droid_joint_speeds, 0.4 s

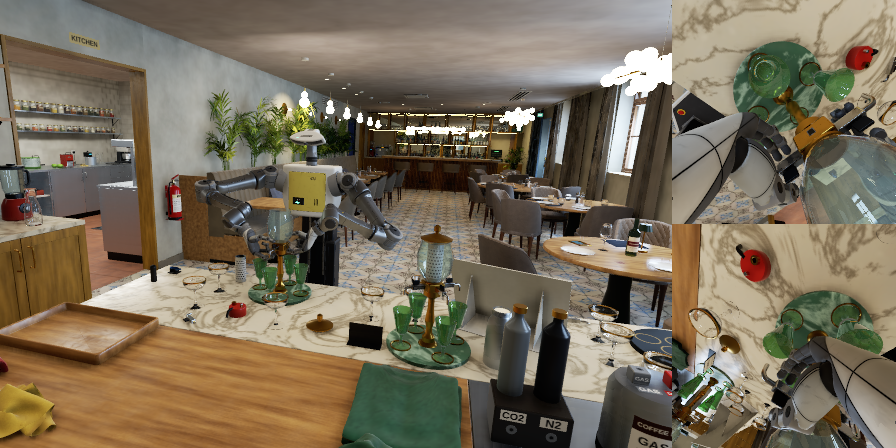R joints 69 49 -75 104 110 -33 143, 634 37 234, 3 100 1, -1 1 -100, 42, tips 14 21 134, 26 80 136, 7 80 136, -11 44 71. L joints 27 46 -28 130 86 -72 151, 506 57 234, -3 -100 -6, -2 -5 100, 42, tips 14 -22 134, 26 -80 135, 6 -80 135, -11 -44 71. Torso joints 783. Base. Camera 2163 776 702, -94 -28 -21, -29 96 3

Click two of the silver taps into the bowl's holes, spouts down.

[0.00, -0.01, 0.02, -0.03, 0.02, -0.02, -0.03, 0.60, 0.000, 0.000, 0.000, 0.000, 0.000, 0.000, 0.000, 0.000, 0.000, 0.000, 0.000, 0.000, -0.01, 0.00, 0.00, 0.03, -0.01, 0.00, 0.02, 0.59, 0.000, 0.000, 0.000, 0.000, 0.000, 0.000, 0.000, 0.000, 0.000, 0.000, 0.000, 0.000, 0.000, 0.000, 0.000, 0.000]
